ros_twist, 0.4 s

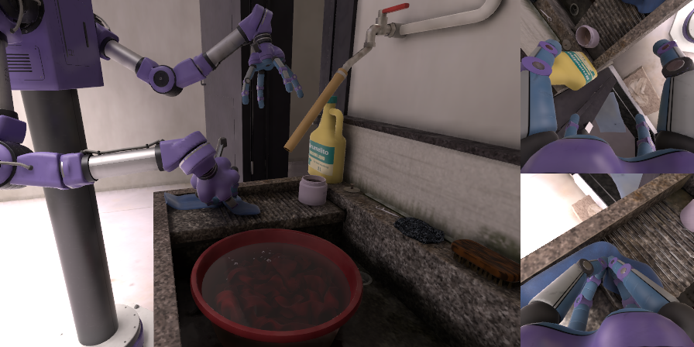R 551 -206 167, 31 65 -69, 44 -74 -51, 1, tips 0 -7 180, 8 2 183, 3 13 178, -12 -3 177. L 724 14 453, 16 -28 -95, -94 -32 -7, 195, tips 0 110 179, 110 0 179, 0 -110 179, -110 0 179. Camera 533 -1066 519, 13 94 -31, 99 -13 0

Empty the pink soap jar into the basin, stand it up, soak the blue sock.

right_twist: {linear: {x: 0.001, y: 0.000, z: 0.087}, angular: {x: 0.00, y: 0.00, z: 0.00}}
right_gripper: {position: 0.000}
right_thumb: {thumb_x: 0.000, thumb_y: 0.000, thumb_z: 0.000}
right_index: {index_x: 0.000, index_y: 0.000, index_z: 0.000}
right_middle: {middle_x: 0.000, middle_y: 0.000, middle_z: 0.000}
right_ring: {ring_x: 0.000, ring_y: 0.000, ring_z: 0.000}
left_twist: {linear: {x: 0.000, y: 0.000, z: 0.000}, angular: {x: 0.00, y: 0.00, z: 0.00}}
left_gripper: {position: 0.195}
left_thumb: {thumb_x: 0.000, thumb_y: 0.000, thumb_z: 0.000}
left_index: {index_x: 0.000, index_y: 0.000, index_z: 0.000}
left_middle: {middle_x: 0.000, middle_y: 0.000, middle_z: 0.000}
left_ring: {ring_x: 0.000, ring_y: 0.000, ring_z: 0.000}
